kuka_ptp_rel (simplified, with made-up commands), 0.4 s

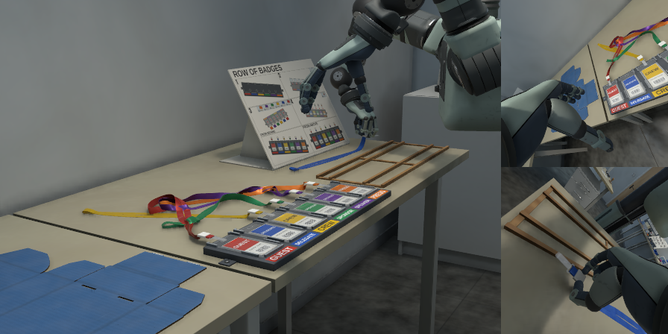R joints 118 27 -46 85 -55 -63 -149, 311 -462 35, 0 0 -100, -74 67 0, 8, tips 15 24 91, 15 52 92, 5 38 53, -8 35 47. L joints 154 2 -86 121 -71 -21 -36, 327 456 271, 0 0 -100, -100 0 0, 81, tips 13 10 103, 18 -89 104, 3 -90 105, -11 -90 102. Torso joints 667. Base. Camera 248 1493 427, 21 -95 -24, -98 -21 -2

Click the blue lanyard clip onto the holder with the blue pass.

R: PTP_REL {A1 11.75, A2 -0.42, A3 2.89, A4 8.53, A5 1.97, A6 0.37, A7 15.73}
R: GRIP(0.0)
R: SET_ring({ring_x -1.0, ring_y 0.9, ring_z 0.2})
L: PTP_REL {A1 -0.04, A2 -0.07, A3 0.05, A4 0.00, A5 0.01, A6 0.02, A7 0.07}
